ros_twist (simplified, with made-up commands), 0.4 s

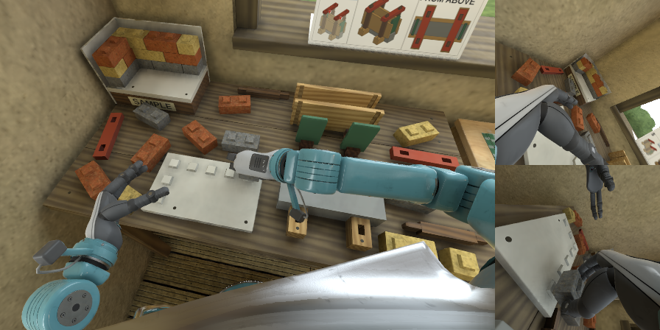R 417 -91 72, 50 -10 -86, 42 90 14, 47, tips 14 14 124, 21 75 125, 4 76 126. L 381 122 163, 53 -85 1, -80 -50 33, 96, tips 15 12 123, 21 -106 124, 4 -106 125. Base. Camera 129 -16 547, 52 -12 -84, -23 -97 0

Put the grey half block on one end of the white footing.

right_twist: {linear: {x: -0.002, y: 0.002, z: -0.013}, angular: {x: 0.00, y: -0.01, z: 0.02}}
right_gripper: {position: 0.032}
right_thumb: {thumb_x: 0.000, thumb_y: 0.000, thumb_z: 0.000}
right_index: {index_x: 0.000, index_y: 0.000, index_z: 0.000}
right_middle: {middle_x: 0.000, middle_y: 0.000, middle_z: 0.000}
left_twist: {linear: {x: 0.000, y: 0.000, z: 0.000}, angular: {x: 0.00, y: 0.00, z: 0.00}}
left_gripper: {position: 0.096}
left_thumb: {thumb_x: 0.000, thumb_y: 0.000, thumb_z: 0.000}
left_index: {index_x: 0.000, index_y: 0.000, index_z: 0.000}
left_middle: {middle_x: 0.000, middle_y: 0.000, middle_z: 0.000}
cmd_vel: {linear: {x: 0.000, y: 0.000}, angular: {z: 0.000}}
